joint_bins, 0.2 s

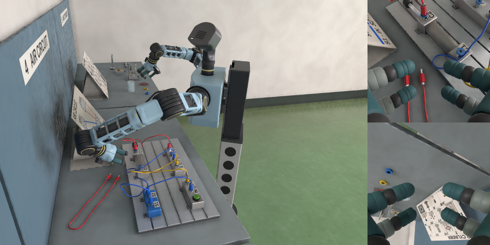R joints 112 70 -94 120 75 -95 -12, 488 -327 1043, 43 -25 -87, 52 86 0, 29, tips 19 -23 109, 19 23 109, -19 23 109, -19 -23 109. L joints -13 115 -21 79 -18 91 141, 346 454 953, -13 -70 -70, -98 18 1, 30, tips 19 23 109, 19 -23 109, -19 -23 109, -19 23 109. Torso joints 641. Base. Camera -82 1306 1586, 16 -88 -45, -98 -20 4

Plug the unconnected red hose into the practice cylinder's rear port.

128 128 128 128 128 128 128 66 128 128 128 128 128 128 128 128 128 128 128 128 77 103 171 111 134 127 128 68 128 128 128 128 128 128 128 128 128 128 128 128 128 128 128 128
